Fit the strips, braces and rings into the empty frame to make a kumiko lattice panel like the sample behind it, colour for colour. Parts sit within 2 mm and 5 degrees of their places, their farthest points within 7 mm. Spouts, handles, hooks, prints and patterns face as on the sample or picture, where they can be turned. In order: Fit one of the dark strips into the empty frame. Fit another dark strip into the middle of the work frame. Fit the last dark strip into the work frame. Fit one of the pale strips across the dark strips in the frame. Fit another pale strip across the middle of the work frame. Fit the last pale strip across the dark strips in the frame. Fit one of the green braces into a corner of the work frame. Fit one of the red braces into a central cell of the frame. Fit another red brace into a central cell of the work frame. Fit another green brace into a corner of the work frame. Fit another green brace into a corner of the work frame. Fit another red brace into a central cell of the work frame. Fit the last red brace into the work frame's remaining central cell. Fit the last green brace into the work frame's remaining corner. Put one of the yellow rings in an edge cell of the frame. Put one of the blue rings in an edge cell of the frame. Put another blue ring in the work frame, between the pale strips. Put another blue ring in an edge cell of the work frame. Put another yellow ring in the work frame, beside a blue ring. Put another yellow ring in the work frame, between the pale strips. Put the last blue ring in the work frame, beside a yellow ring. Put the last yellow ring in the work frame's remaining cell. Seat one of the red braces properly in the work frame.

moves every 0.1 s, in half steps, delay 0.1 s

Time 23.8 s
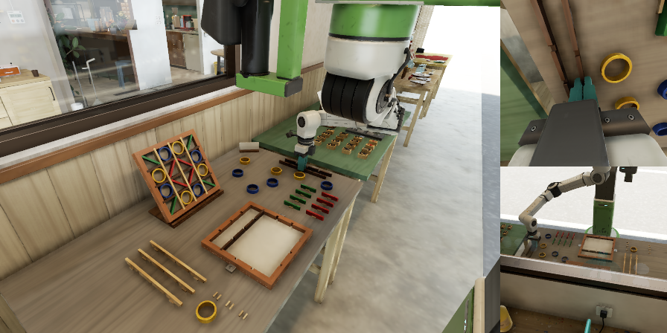C531 R563661519500600500441500419006e609575456

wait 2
R500472500
R498448496500498500500
R491446480500488500500
R481462459500478500500
R470472433500470500500
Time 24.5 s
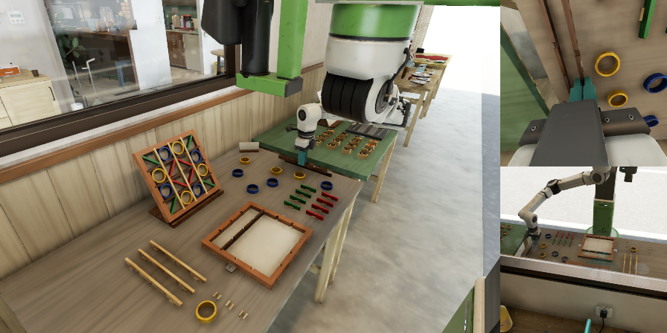C531 R561652516500600500446500416006e612571456

R460476415500466500500e528494477
R455486405500464500500e521500478
R455494405497462500500e515500484
R455498405497462500500e510500490
R455500405500462500500e506502494
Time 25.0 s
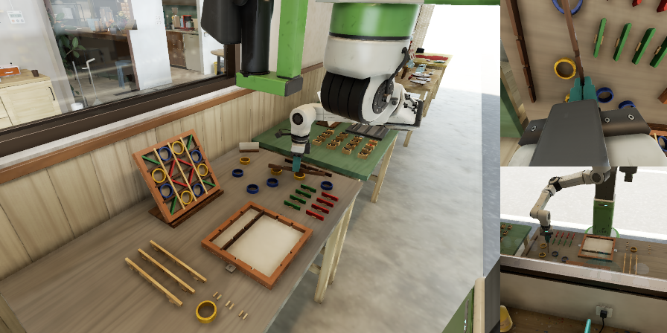C531 R549648491500600500479500402006e619569450

R455500408500462500500e501502499
R455498408500464500500e494504503
R454498406497464500500
R455500405497462500500
R457500406500462500500e478510518
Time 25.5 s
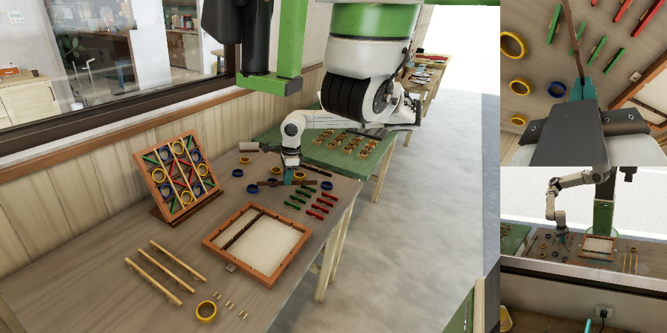C531 R537648466500600500514500401006e617570452

R457500406500462500500e471516519
R455500408500464500500e460518525
R455500408500464500500e451522528
R455500405500462500500e441528530
R455500405499462499500e433534530
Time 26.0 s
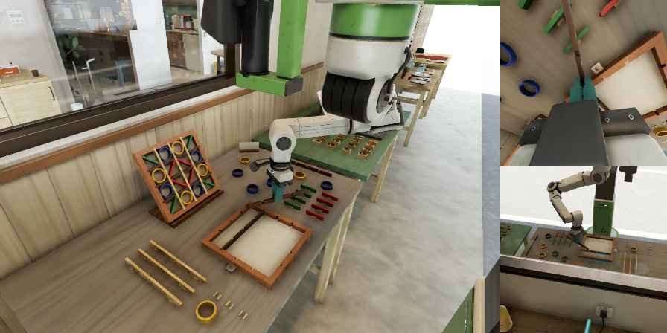C531 R527648443500600501543501410006e609574457

R455500405497462500500e421536527
R455504408499464501500e414540523
R458510410500464500500e407546516
R460514415500464500500e405546509
R469518434500468500500e422536503
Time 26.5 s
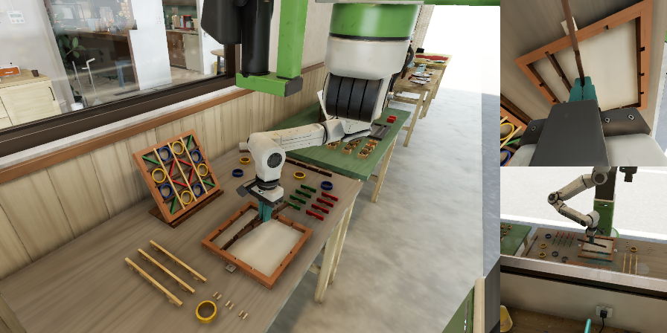C531 R515649419500600500571500430006e587584463

R479520455500476500500e448526500
R488518478500488500500
R497514492
R500508500
hold
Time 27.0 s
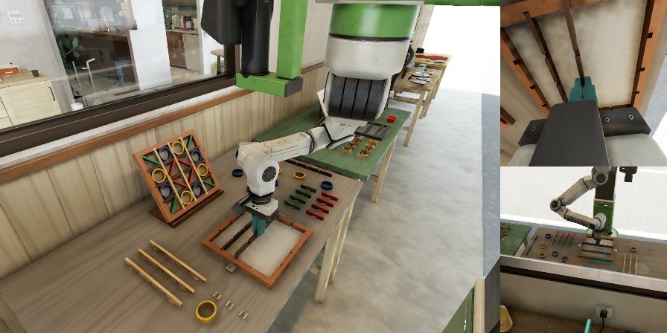C531 R511654411500600500581500441006e575590463

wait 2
R500500500
R500502500
R500504500
R501508499
R501510499
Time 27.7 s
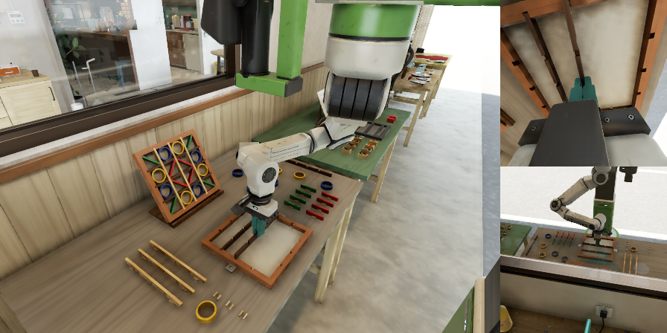C531 R511655411500600501581500441006e575590463

R500512500
R500512500
R500514500
R500516500500500500500
R500516500
